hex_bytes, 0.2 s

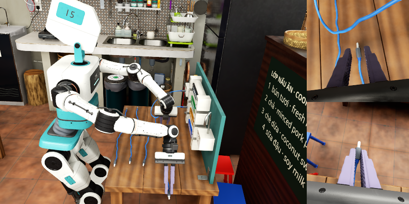R 105 848 847, 0 82 -57, -100 0 0, 11. L 105 824 1398, 1 82 57, 100 0 -2, 28. Base. Camera 885, 2 44 90, 100 -4 0

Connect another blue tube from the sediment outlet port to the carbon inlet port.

800800800800800800FF17BE7FA873800800800C73800800800
